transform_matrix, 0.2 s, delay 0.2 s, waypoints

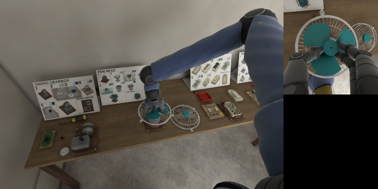R 681 -244 178, 30 -21 -93, -29 -95 12, 38, tips 0 -33 177, 15 32 178, -15 23 178. Base. Camera 137 -25 891, 69 -16 -71, -23 -97 0
matrix: 0.906 -0.294 0.304 0.681 -0.237 -0.948 -0.211 -0.244 0.350 0.119 -0.929 0.178; gripper: 0.038; thumb: 0.000 -0.033 0.177; index: 0.015 0.032 0.178; middle: -0.015 0.023 0.178
base: 0.000 0.000 0.000

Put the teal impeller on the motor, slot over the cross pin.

matrix: 0.912 -0.289 0.290 0.681 -0.229 -0.947 -0.223 -0.244 0.339 0.137 -0.931 0.172; gripper: 0.024; thumb: 0.000 -0.022 0.174; index: 0.015 0.023 0.176; middle: -0.015 0.016 0.175
